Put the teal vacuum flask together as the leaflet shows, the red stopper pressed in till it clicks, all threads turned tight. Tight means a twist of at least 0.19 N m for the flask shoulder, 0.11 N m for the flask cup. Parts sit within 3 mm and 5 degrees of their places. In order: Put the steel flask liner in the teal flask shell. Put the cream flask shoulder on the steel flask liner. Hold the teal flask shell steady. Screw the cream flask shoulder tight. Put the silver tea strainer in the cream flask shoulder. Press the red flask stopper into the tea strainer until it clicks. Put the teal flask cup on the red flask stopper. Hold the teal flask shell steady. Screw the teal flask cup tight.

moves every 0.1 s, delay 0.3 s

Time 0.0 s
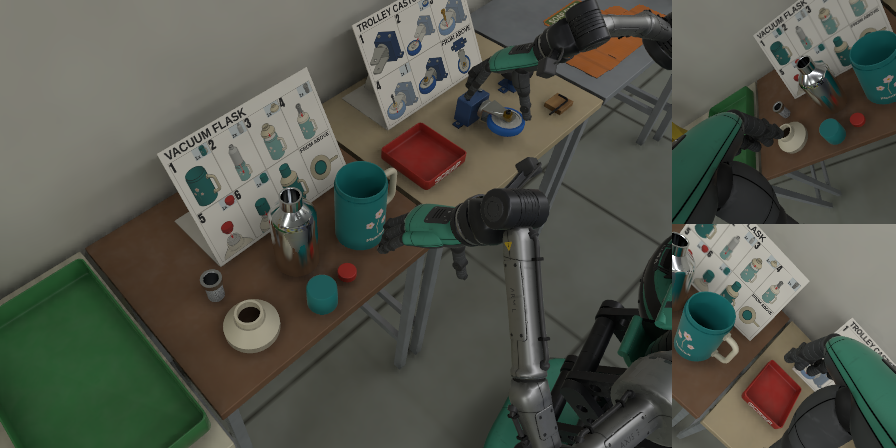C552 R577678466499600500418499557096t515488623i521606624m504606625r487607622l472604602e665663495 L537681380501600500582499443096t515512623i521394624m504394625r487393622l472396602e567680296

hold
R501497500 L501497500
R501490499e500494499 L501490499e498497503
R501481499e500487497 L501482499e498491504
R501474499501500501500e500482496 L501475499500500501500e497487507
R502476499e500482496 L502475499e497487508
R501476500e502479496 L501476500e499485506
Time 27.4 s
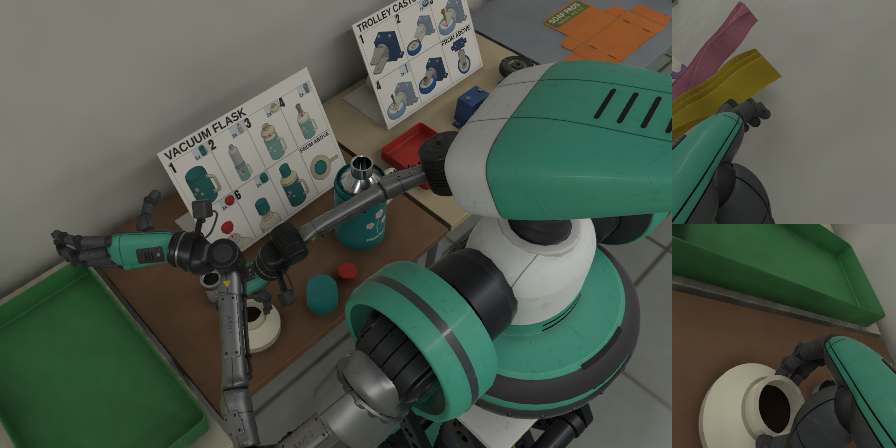C552 R454762401500600500402500482052t516510624i524577625m506577625r490540562l479539556e553692439 L407679401434503575574514565096t515536606i521370607m504370608r487369605l470377586e475708303

R500497500r500501497l500500498
R501493501
R504485504500501500500r500501498l500501498
R508477509500502500500
R514469515500503500500
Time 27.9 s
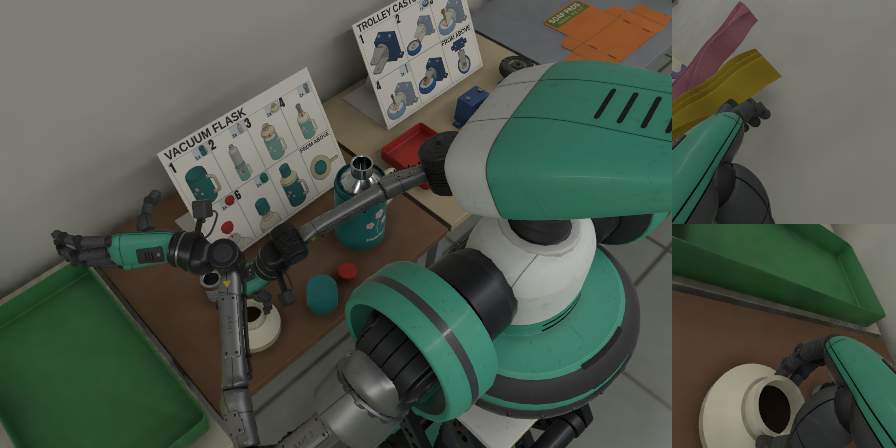C552 R454761401500600500402500482052t516510624i524577625m506577625r490540559l479539554e553691439 L407679401434503575574514565096t515536606i521370607m504370608r487369605l470377586e475708303

R519463520500505500500t501531495r499501499l500501499 L501500501t500497503i500503503m500503503r500504503l501502502
R524459526500506499500 L504502502499502500500i500502502m500501501r500505504
R528457531500506499500 L509505503499504499500t500487509i500508505m500504502
R530456533500507499500r500502499l500501499 L517511507498507499500t500497503i500503502m500503503
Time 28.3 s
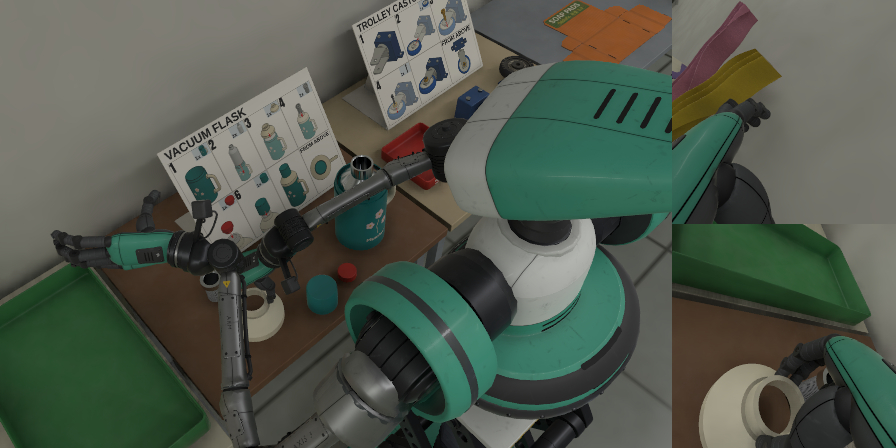C552 R456754404500600500401500484052t516510624i524577625m506577625r490541557l479540552e556688446 L407679401434503575574514565096t515536606i521370607m504370608r487369605l470377586e475708303

R530457532500507499500e532483527 L525518511497510498500t500491505i500507504m500504502e514509492
R530457532500507499500 L534524515495514498500t500504498i500499500m500500501e516509488
R530457533500507499500 L540528517495517498500t500496503i500503502m500502501e512502483
R530456533500507499500 L543531519495519497500t500485508i500508504m500505502e516504485
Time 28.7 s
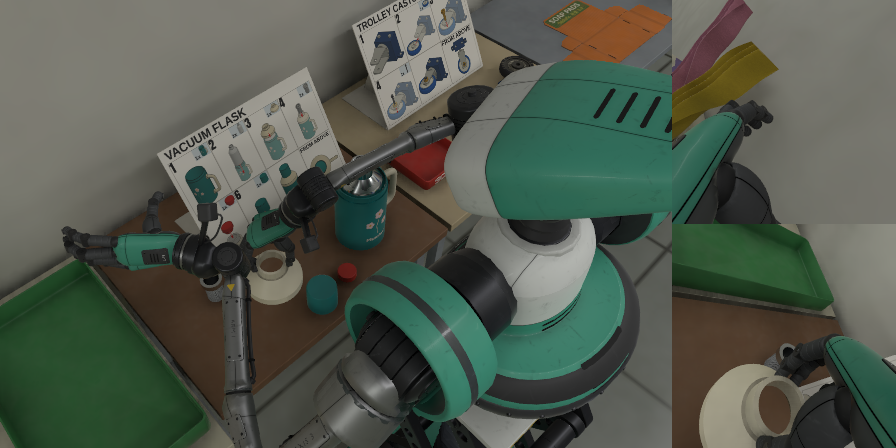C552 R468735417499600500400499494052t515510625i524577625m506577625r490542556l478541551e568679460 L411682402438505578578514561096t515528613i521376612m504373610r487374608l471381590e476707301

R530457533499507499500 L544531519494519497500t500503498i500498499m500500501e517505488
R531459533499507499500 L544531520494519497500e511501489
R532462534500508499500 L544531520494520497500t500512493e503496490
R533469537500508499500 L543531520495520497500e500495493
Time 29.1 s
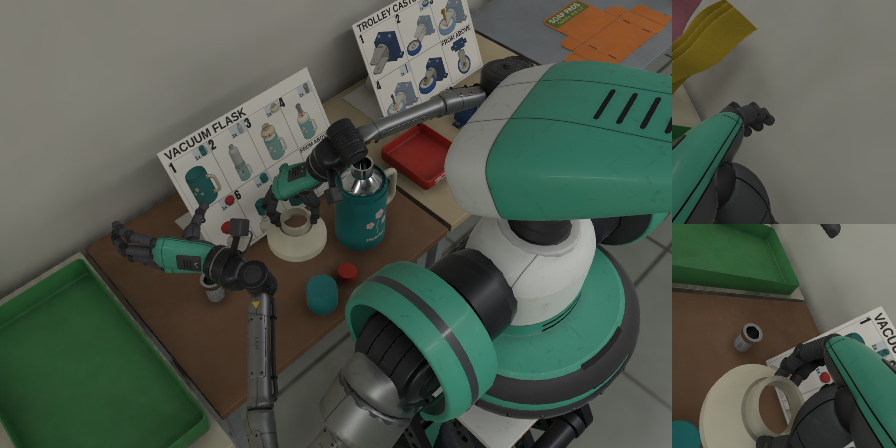C552 R481716431499600501400499505052t515510625i524577625m506577625r490543556l478542551e582672469 L428694410458513590591515540096t515524616i521380614m504376613r487374609l471381590e482710296

R534477539500508499500 L543531520495519497500e498496497
R535486540500509499500 L543532521494519497500e496498501
R535495538500509499500 L543532521494519497500e494499504
R530500533500507500500 L543532521494520497500
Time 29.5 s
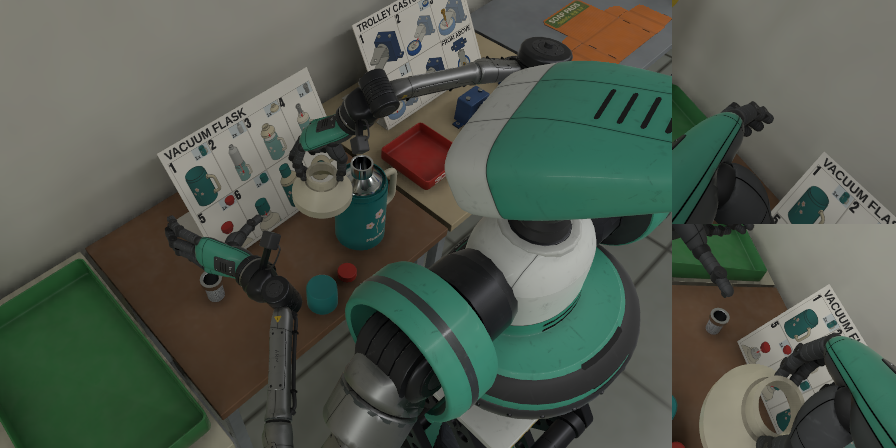C552 R493702444499600500401499515052t515509625i524577625m506577625r490543556l478542551e597665474 L445706418482521596598513515096t515531612i521375612m504375613r487374609l471381590e485710293

R523502527500505500500 L543531521494519497500
R514504517500504499500 L542532521494518497500
R508503510 L542532521494517497500e492504519
R503501504500501500500 L542532521495515498500e496508521
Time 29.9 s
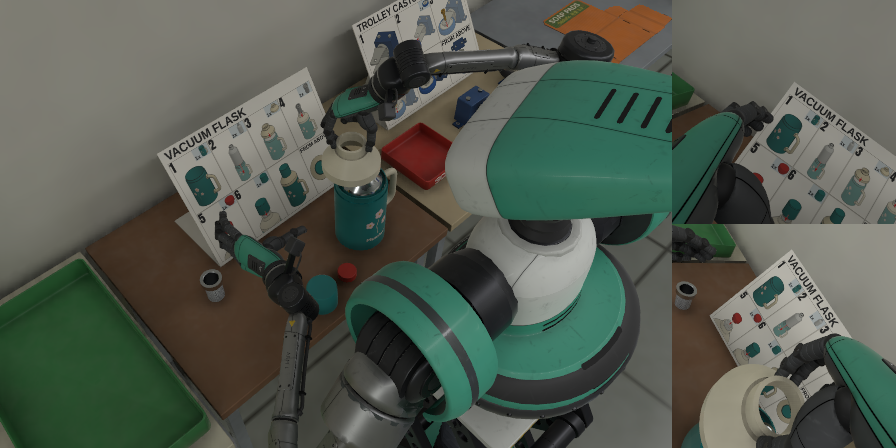C552 R508698462499600500404499528052t515509625i524577625m506577625r490543556l478542551e615663474 L468721428514529595598508483096t515531611i521375612m504374613r487374609l471381590e484710295

L541531520497511498500e505514522
R500500500 L536527517498507499500
L530520513
L520513509499501500500
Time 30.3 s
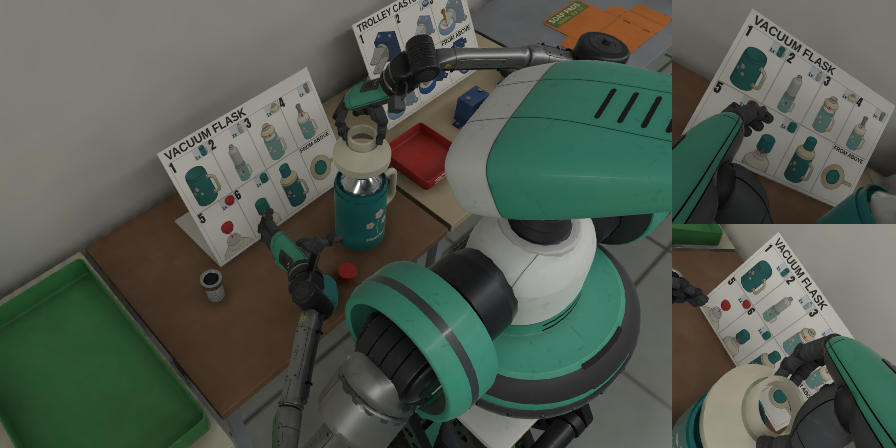C552 R513699467500600500405500531052t515509625i524577625m506577625r490543556l478542551e620663473 L487735437538535586591502459096t515531611i521375612m504374613r487374609l471381590e483714302

L512508505
L504504502
hold
hold
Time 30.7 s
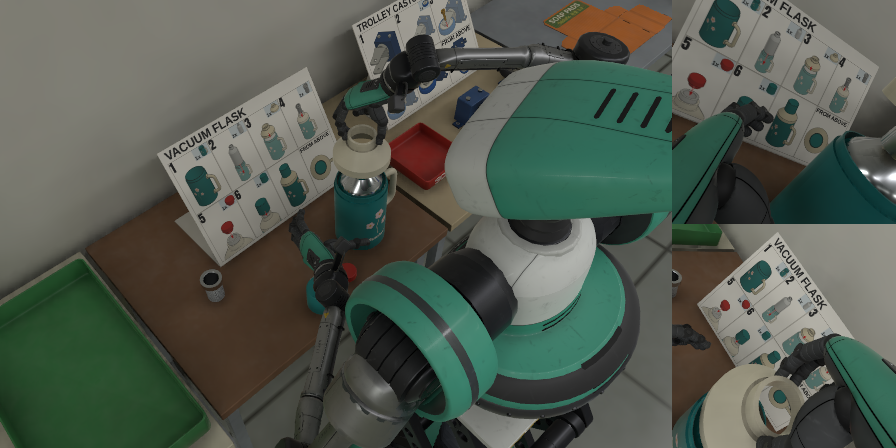C552 R513699467499600500405499532052t515509625i524577625m506577625r490543556l478542551e620663473 L501744443544535582588500453096t515531611i521375612m504374613r487374609l471381590e489720309

hold
L500499500
hold
L500499500
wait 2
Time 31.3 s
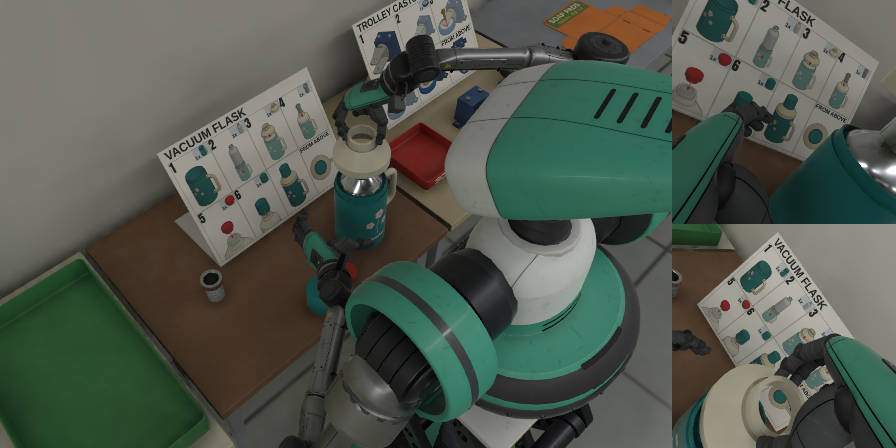C552 R513699467499600500405499532052t515509625i524577625m506577625r490543556l478542551e620663473 L502745444544536582588500453096t515531611i521375611m504374613r487374609l471381590e490721309

hold
L502500504
R500501500 L506501510
R500504500 L511502517
R501508500 L515503523
R501514500 L516503525e509509525
R501519500 L515504523t500497502i500503503m500504503r500503502l501503503e508507524
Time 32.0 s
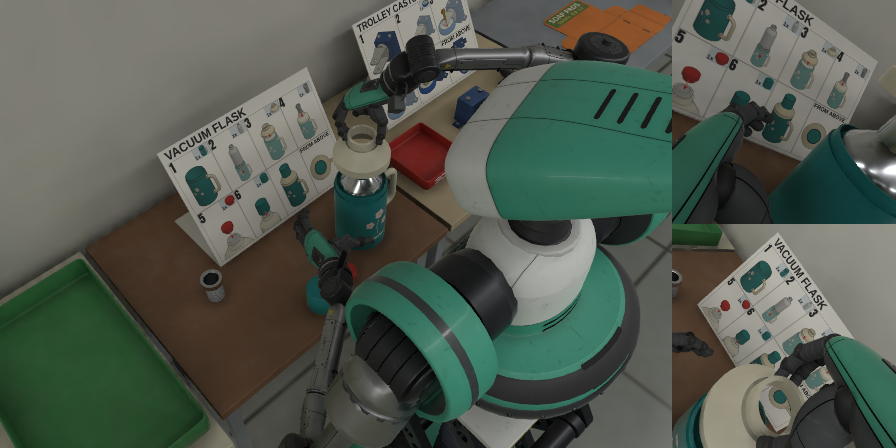C552 R513699467499600500405499532052t515509625i524577625m506577625r490543556l478542551e620663473 L503745446544536582588500453096t515531611i521375612m504374613r487374609l471381590e490722311

R500521500499500500500t503531494i498484497m501485496 L512505521t500495503i500505504m500506504r500505504l501505505
R500520500 L510505518t500495503i500506504m500506504r500505504l500505505
R500516499 L508504513i500507505m500505504r500505504
R500511499 L505502508t500498501m500505503r500505504
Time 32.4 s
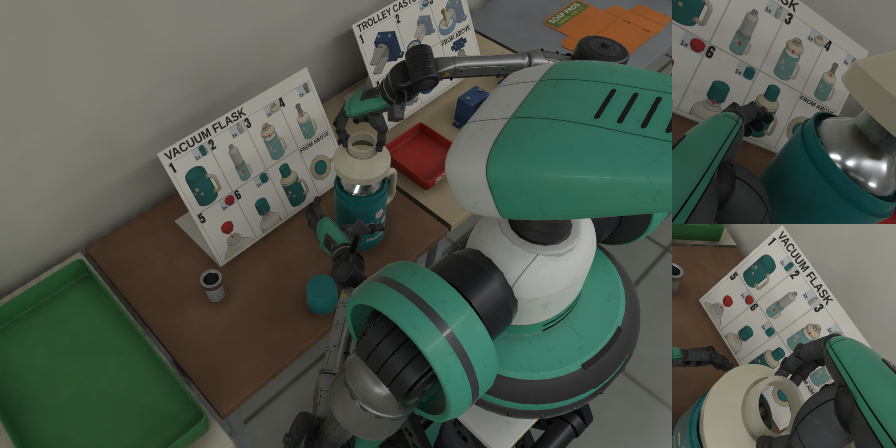C552 R513705467500600500405500532052t515509625i524577625m506577625r490543556l478542551e620665473 L509747456544536582588500453096t515531612i521375612m504375613r487374609l471382591e495726322

L502501504t500499501r500505503
R500501500 Lt500497502i500502501m500502501r500503502
Lt500497502m500499500
Lt500495502i500506502m500501500r500507504l500506505
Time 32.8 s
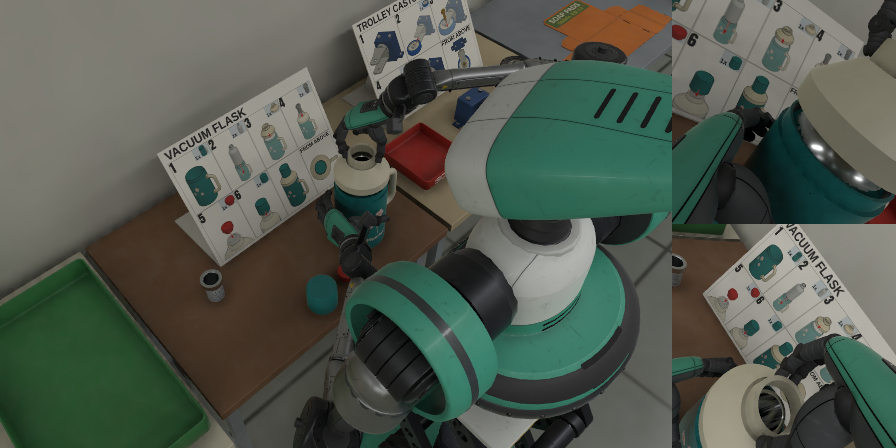C552 R513712467500600499405500532052t515510624i524577625m507577625r490543556l478542551e621668473 L513749462544536582588500453096t515526615i521383618m504382619r487381614l471387596e498728328

Lt500501500i500503502m500502501r500502501l500502502
Lt500496503i500504503m500505503r500505503l500504503
Li500502502r500504503l501506504
Li500506503m500504503r500504503l501508505
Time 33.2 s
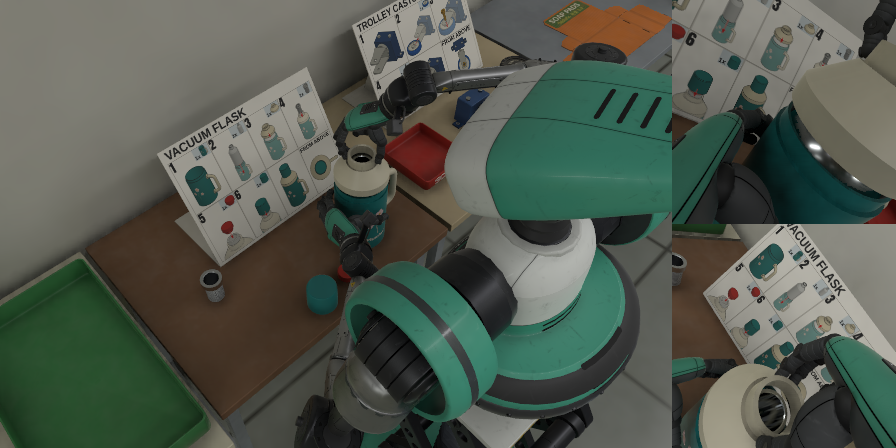C552 R513713467499600499405500532052t515510624i524577625m507577625r490543556l478542551e621668473 L513749462544536582588500453096t515522617i521386619m504384619r488385617l471388597e498728328

Lt500496502i500501501m500504503r500505502l500506504
Lt500494503i500501500m500504503r500506501
Lm500505502r500506501
Li500503501m500501500
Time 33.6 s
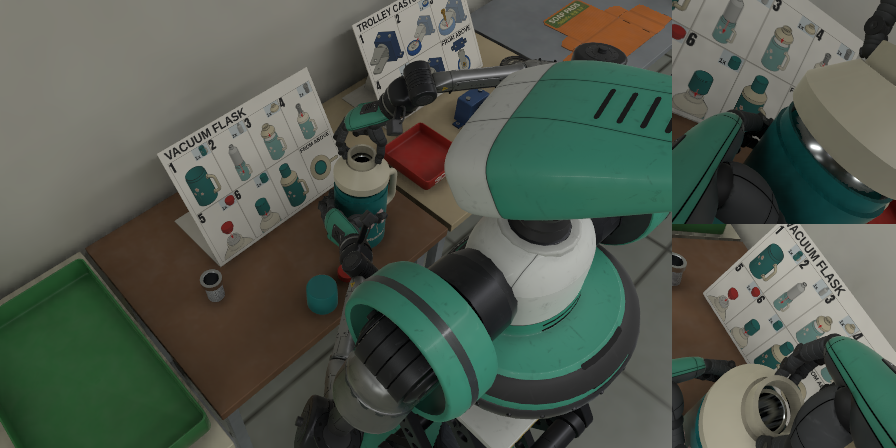C552 R513712467499600499405500532052t515510624i524577625m507577625r490543556l478542551e621668473 L513749462544536582588500453096t515519620i521389622m504389622r488391621l472395602e498728328

Lt500488503i500509504m500504501r500502501
Lt500477504i500515505m500507501r500504501
Lt500469504i500519505m500510501r500505501
hold
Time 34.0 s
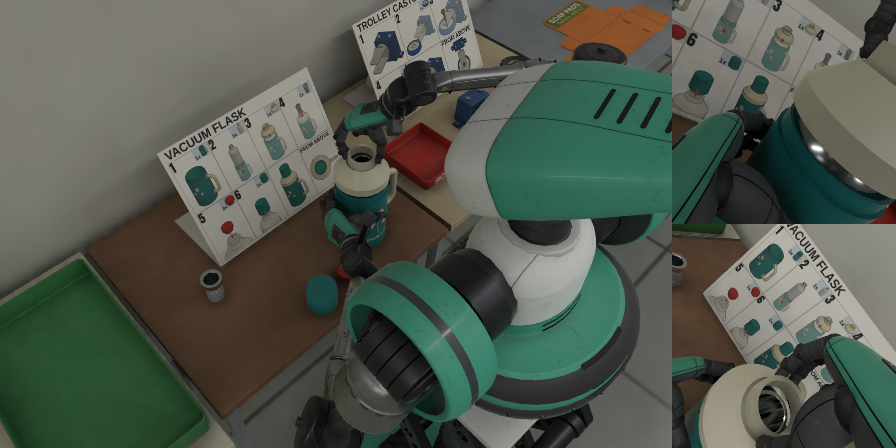C552 R513712467499600499405500532052t515510624i524577625m507577625r490543556l478542551e621668473 L513749462544536582588500453096t515517621i521389622m504391625r488395621l472398604e498728328

Lt500469504i499518505m500511501l500501501
Lt500470504r500505501
Lm500511502
hold
hold
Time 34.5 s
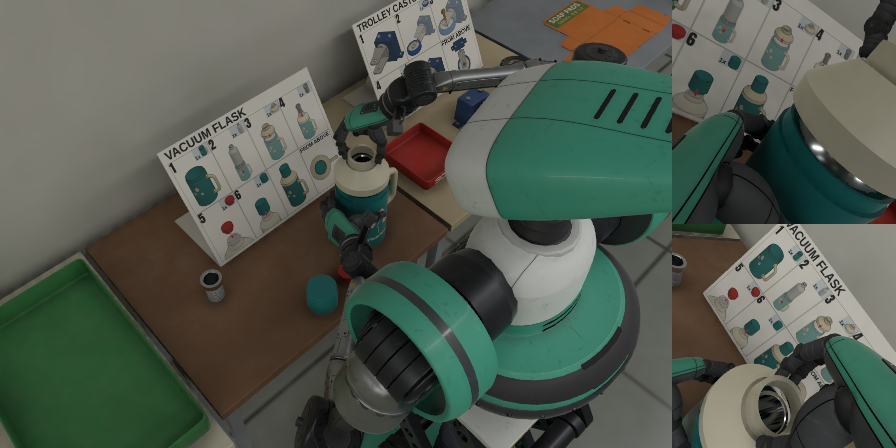C552 R513712467499600499405500532052t515510624i524577625m507577625r490543556l478542551e621668473 L513749462544536582588500453096t515514622i521391623m504392624r487395621l472399604e498728328

hold
R501500501
R502501501501500500500
R502502501
R501504501
R501506501t504531494m499485496
R500508501 Lt499470504r501505501
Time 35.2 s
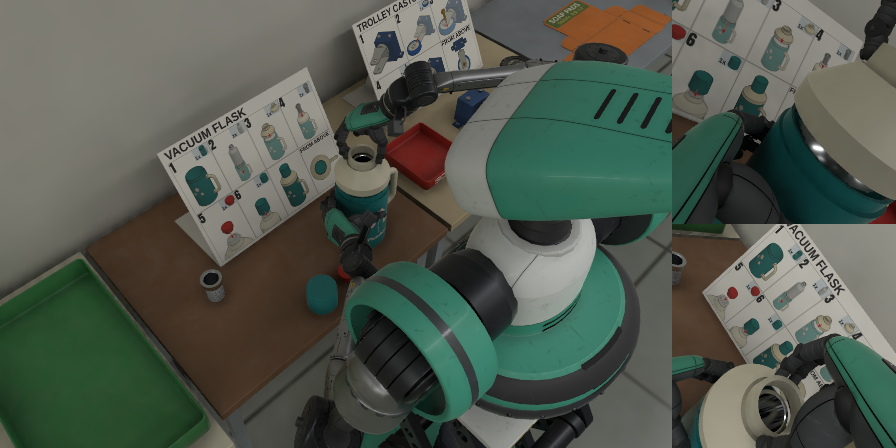C552 R513713467499600500405499531052t515510624i524577625m507577625r490543556l478542551e621668473 L513749462544536582588500453096t515514622i521391623m504392625r487396621l472400604e498728328

R500508501
R500507500
R500505500
R500504500t501531494
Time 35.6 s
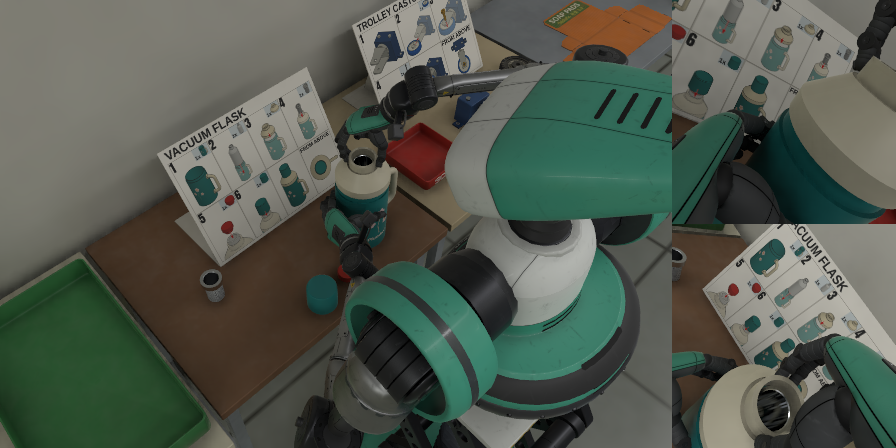C552 R513716468500600500405499532052t517510624i524577625m507577625r490543556l478542551e622669473 L513749462544536582588500453096t515514622i521391623m504392625r487396621l472400604e498728328

hold
R500502499
R500502499500501499500
R500502499500507499500
R500502499500516500500
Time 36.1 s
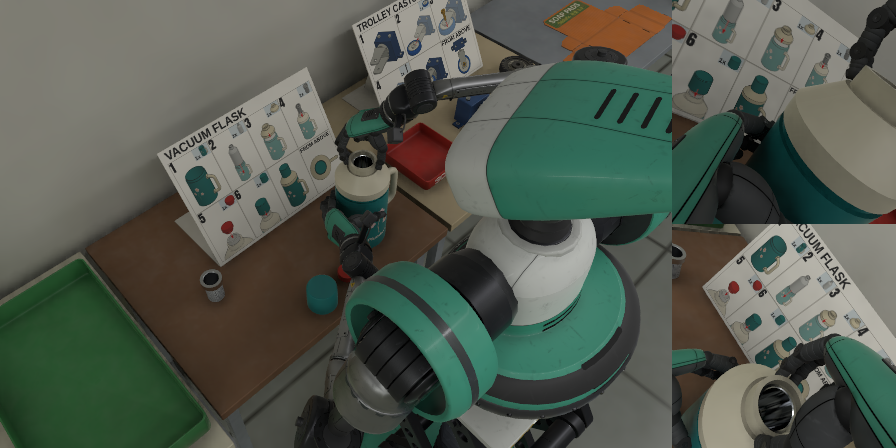C552 R513717468499600500405499532052t517510624i523577625m507577625r490543556l478542551e622670472 L513749462544536582588500453096t515514622i521391623m504392625r488396621l472400604e498728328

R501502500500529500500
R501502500500541499500 Lt498471504i500518505r501506501
R500502500500549499500
R500502500500553499500
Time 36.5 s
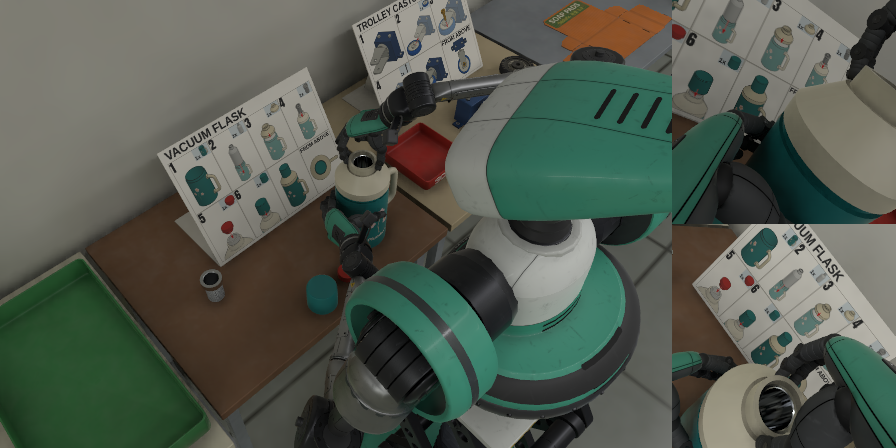C552 R513717468500600500409499542052t515510624i523577625m507577625r490543556l478542551e620670473 L513749462544536582588500453096t515514622i521391623m504392625r488396621l472400604e498728328

R501502499500554499500e450500500
R501502499500554499500e446486498
R500502499500554498500e447475496
R500502499500554498500e451470493
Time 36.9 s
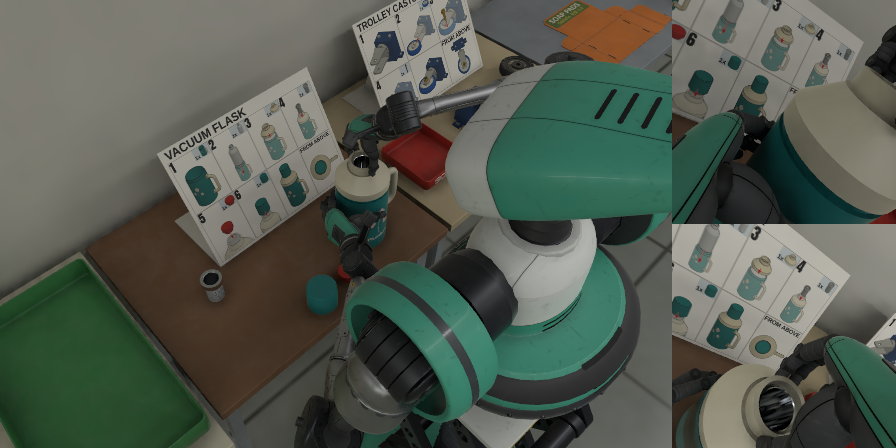C552 R514717468499600500455500589052t515509624i523577625m507577625r490543556l478542551e607673473 L513749462544536582588500453096t515514622i521391623m504392625r488396621l472400604e498728328

R500501499500555499500e457470490
R500501499500555499500e460472487
R500500499500554499500e465477486
R500500499500554499500e473483487
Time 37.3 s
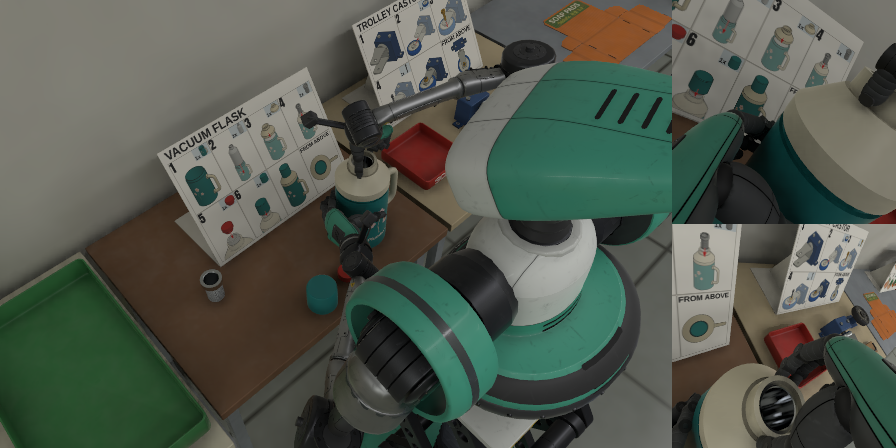C552 R514718468499600500532500595052t515510624i523577625m507577625r490543556l478542551e586664472 L513749462544536582588500453096t515514622i521391623m504392625r488396621l472400604e498728328

R499500499500555500500e479485488
R499500499500555500500e482483489
R499500499500554500500e488482491
R498499499500554500500e497491496
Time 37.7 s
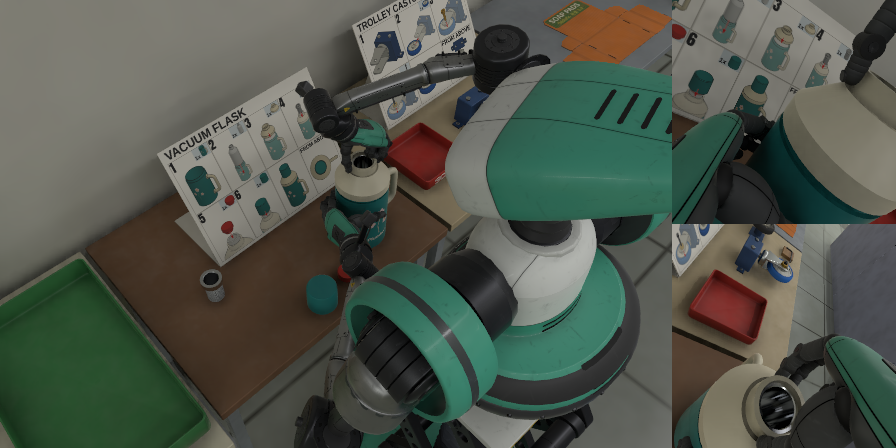C552 R515718468500600500590500544052t515510624i523577625m507577625r490543556l478542551e573655467 L513749462544536582588500453096t515514622i521391623m504392625r488396621l472400604e498728328

R498499500500555501500
R499500500499555501500
R499499500499554501500
R499499500500554500500
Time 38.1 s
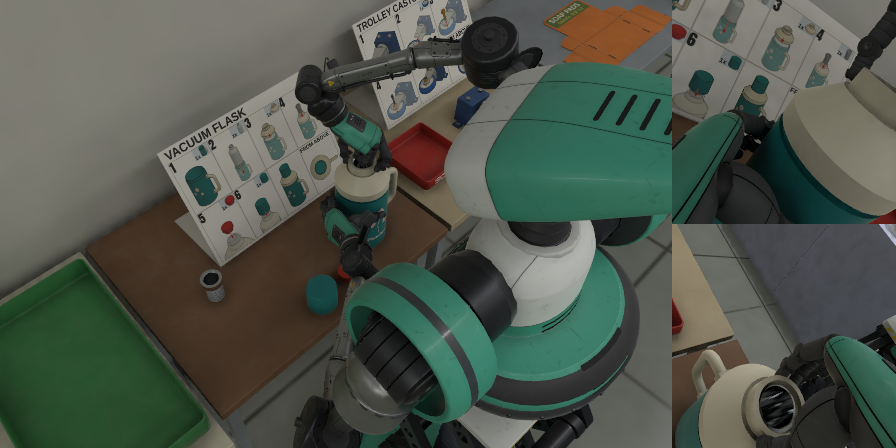C552 R514718467500600501594500466052t515510624i524577625m507577625r490543556l478542551e568649463 L513749462544536582588500453096t515514622i521391623m504392625r488396621l472400604e498728328

R499499500500552500500
R499499501499547501500
R499499501499536501500
R499499500499524501500t501523497i499488498m499488497
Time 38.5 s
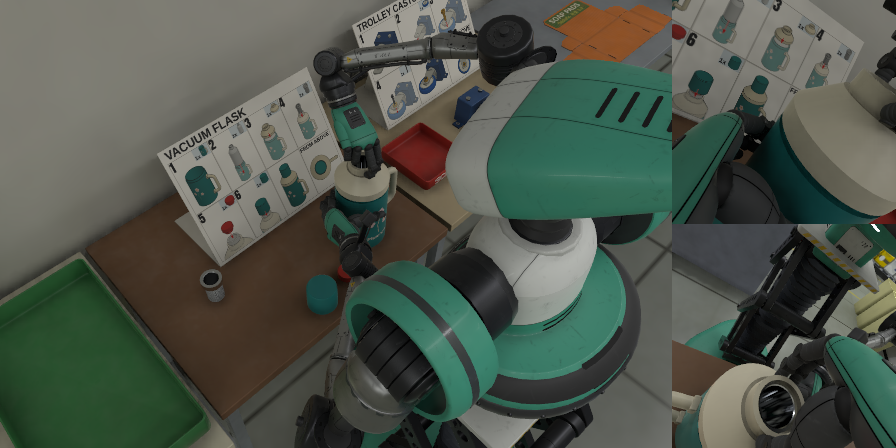C552 R514718467500600501542501409052t516510624i524577625m507577625r490543556l478542551e577651469 L513749462544536582588500453096t515514622i521391623m504392625r488396621l472400604e498727328

R499499500500512501500t500508500i500496500m500496500 Li500517505r500507502
Rt500499500i500501500m500501500
Rt500499500i500501500m500501500
Rt500499500i499502500m500502500
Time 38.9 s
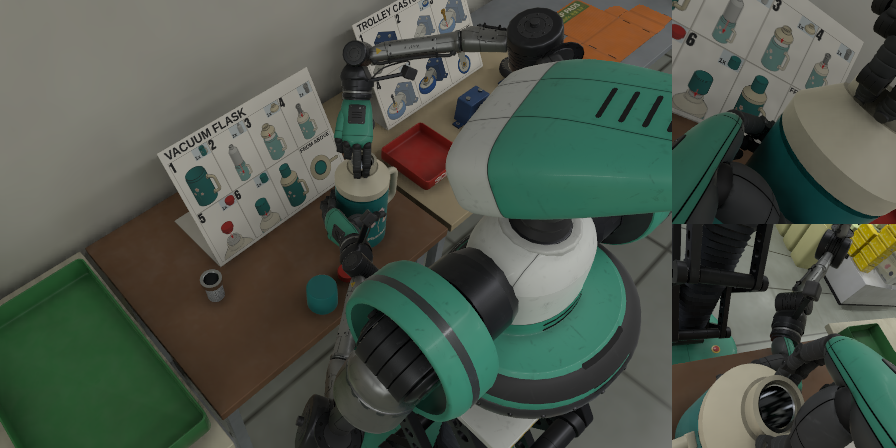C552 R514718467500600500490500401052t516510624i524577625m507577625r490543556l478542551e590651473 L513749462544536582588500453096t515514622i521391623m504392625r488396621l472400604e499727328

Rt500498500i499502500m500502500 Lt498472504r501506501
Rt500496500i500507500m500507500r500499501l500499501
Rt499496500i500508500m500507500r500499502l501497503
Rt499500500i500506500r500498506l500499504
Rr500499504l501498504
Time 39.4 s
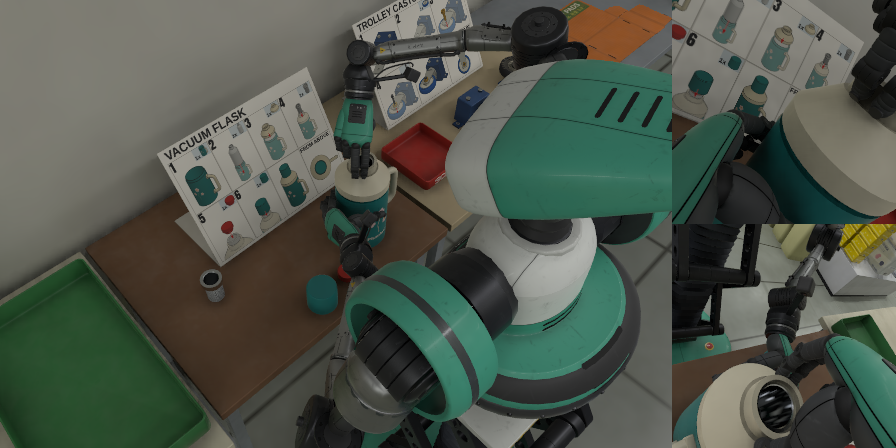C552 R514718467499600500487500401059t516506624i523580626m507580626r490543556l478542551e591650473 L513749462544536582588500453096t515514622i521391623m504392625r488396622l472400604e499727328

R501499500500499500500t500499500i500504500m500505500r500497504l501499505
R501499500500493500500t500497500i500504500r500499505l501499504
R500500500500484500500t500497500l500500503
R500500500500471500500l500500502
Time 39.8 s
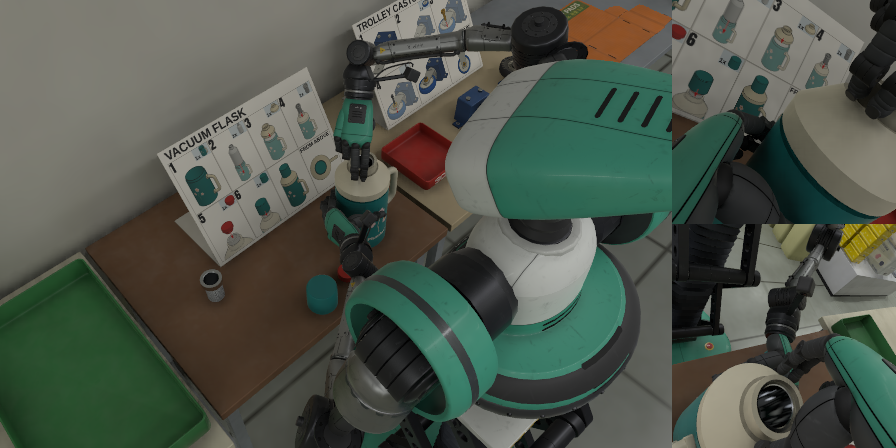C552 R514718467499600500487500401067t515505624i523587626m507587626r490541561l478539555e591651473 L513749462544536582588500453096t515514622i521391623m504392625r488396622l472400604e499727328

R500500500500460500500r500500502
R500499499500452500500r500500501
R501500499501447499500
R501500500501446499500
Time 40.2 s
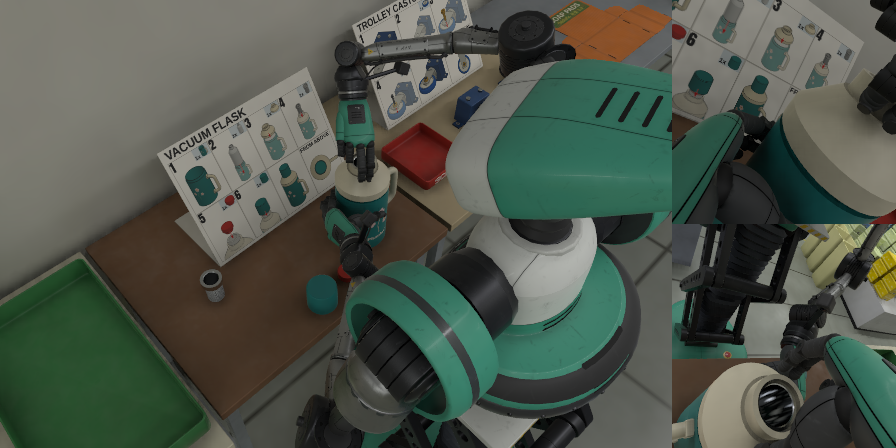C552 R514718467499600500518500402074t515502624i523591626m507591626r490540565l478539559e585651471 L513749462544536582588500453096t515514622i521391623m504392625r488396622l472400604e499727328

R501499500501446500500e476490487
R501499501501446500500
R501499501501446500500e489478490
R501500501500446499500
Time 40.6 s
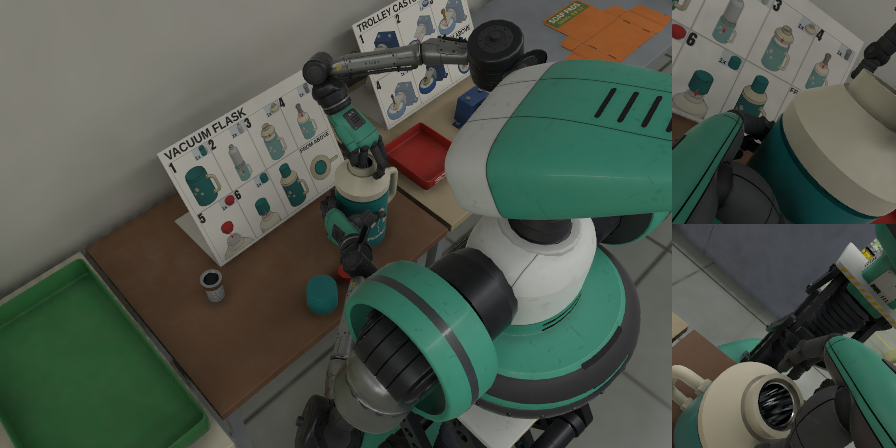C552 R514718467499600499581500441074t515502624i523591626m507591626r490540566l479539559e571652466 L513749462544536582588500453096t515514622i521391623m504392625r488396622l472400604e499727328

R501499501501446499500
R500499501501447500500
R501499501500447500500
R501499501500446500500
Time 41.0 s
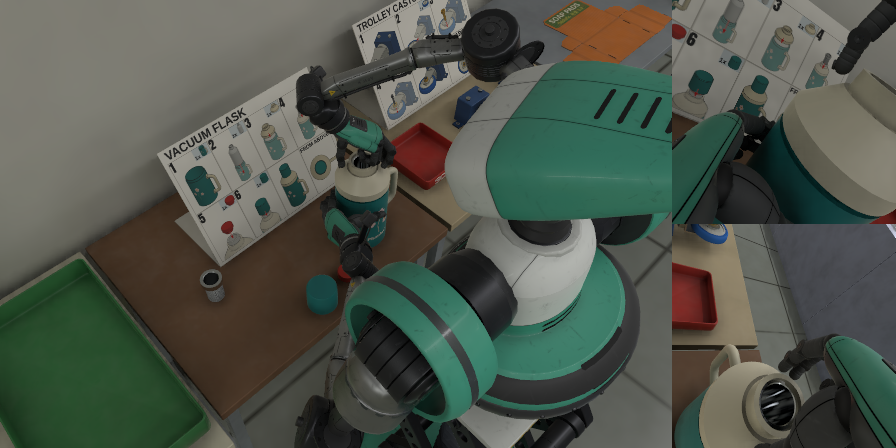C552 R514718467500600499598500518074t515502624i523591626m507591626r490540566l479539559e567644462 L513749462544536582588500453096t515514622i521391623m504392625r488396622l472400604e499728328

R500500501500446500500
R500500500500447500500
R499499500500447500500
R499499500500447501500
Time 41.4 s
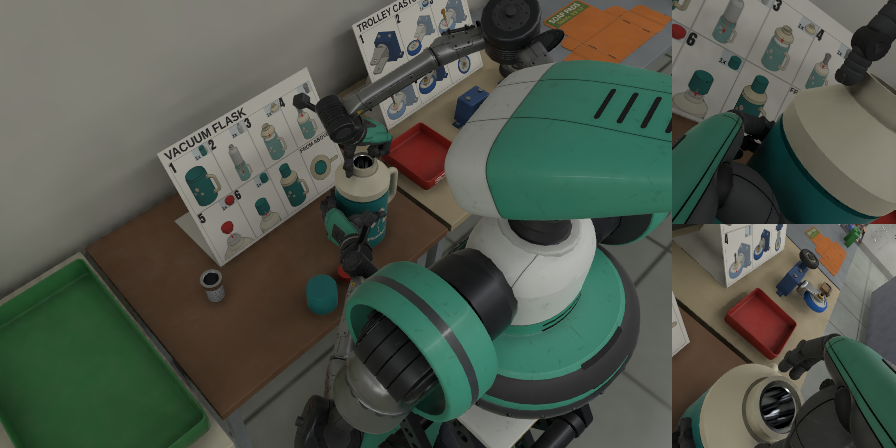C552 R514718468500600500564500577074t515502624i523591626m507591626r490540566l479539559e574637464 L513749462544536582588500453096t515514622i521391623m504392625r488396622l472400604e498728328

R500500500499447501500
R500500499499447500500e552509511
R500500499499447501500e553521510
R500500500499450501500e549523507
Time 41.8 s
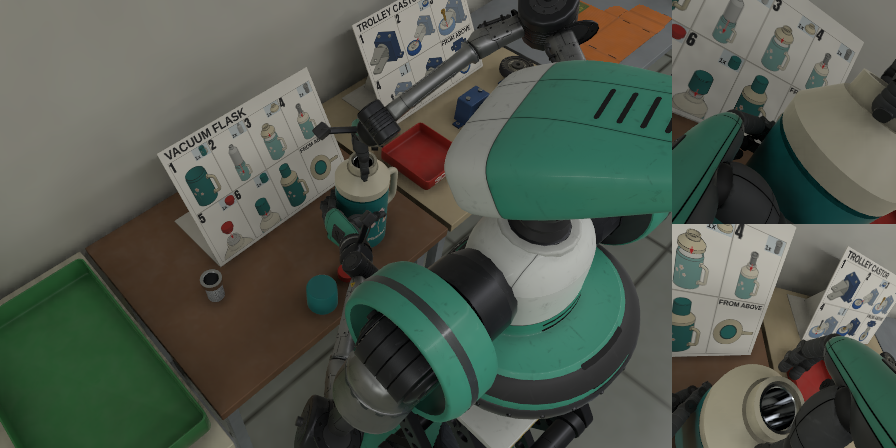C552 R514718468500600500480500598074t515502624i523591626m507591626r490540566l479539559e589633468 L513749462544536582588500453096t515514622i521391623m504392625r488396622l472400604e498728328

R500500501500455501500e537519503
R499499501500466502500
R499500501499478501500
R500500501499489501500
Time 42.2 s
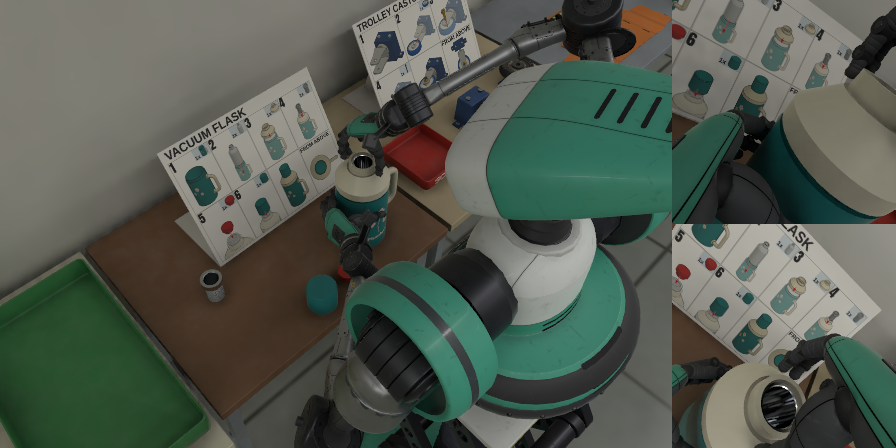C552 R514718467501600500423501564074t515502624i523591626m507591626r490540566l479539559e610639472 L513749462544536582588500453096t515514622i521391623m504392625r488396622l472400604e498728328

hold
Li499517505r500507502
hold
Rt500503500i500499500m500497500
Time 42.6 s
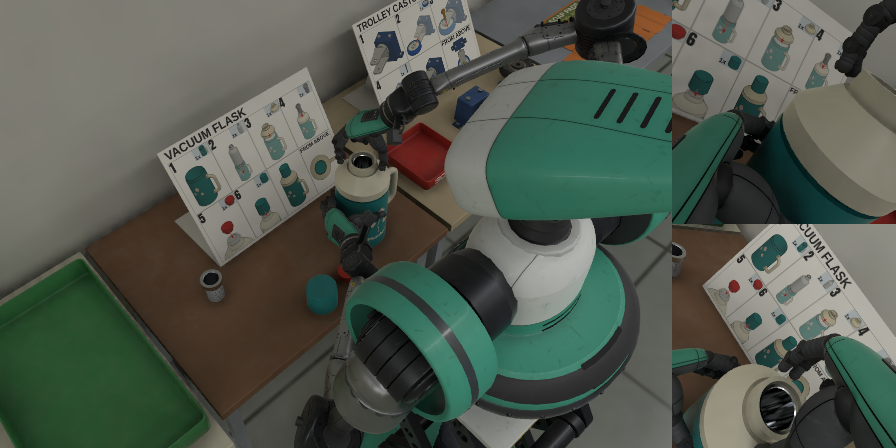C552 R513718468500600501405499531074t515502624i523591626m507591626r490540566l479539559e616642472 L513749462544536582588500453096t515514622i521391623m504392625r488396622l472400604e498728328

R500500501t500504500i500497500
R501500501t500505500m500495500 Lt499473504r500506501
Rt500505500i500496500m500495500
Rt500505500i500496500m500495500
Rt500505500m500495500
Rt500504500i500496500m500495500
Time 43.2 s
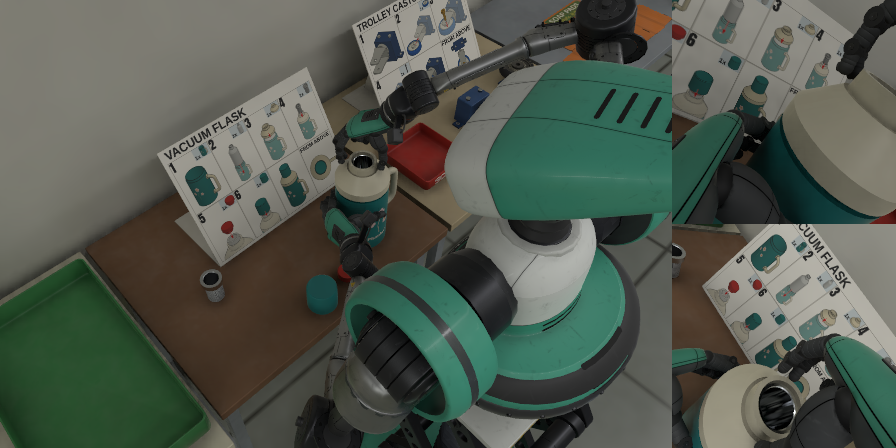C552 R514718468499600500405499532068t515505624i523589626m507588626r490540566l479539559e617642472 L513749462544536582588500453096t515514622i521391623m504392625r488396622l472400604e498728328

Rt500499500i500496500m500495500
Rt500499500i500496500m500494500
Ri500496500m500499500
Ri500495500
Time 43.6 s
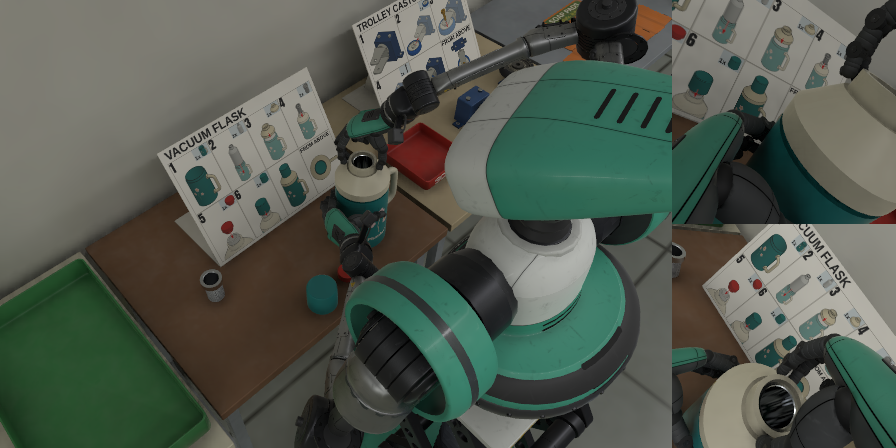C552 R514718468499600500405499532059t515509624i523585626m507582626r490540566l479539559e617642472 L513749462544536582588500453096t515514622i521391623m504392625r487396622l472400604e498728328

Ri500495500
Rt500505500i500498500m500496499
Rt501517499i500493499m499491498r500501498l500501498
Rt501527496i499488498m499486496r500500497l501500497
Rt502530495i499485497m499485496l501501497
R501500500500501500500t502531494i499484497m500484495r500500497l501501497
R501500500500507499500m500484496r500500497
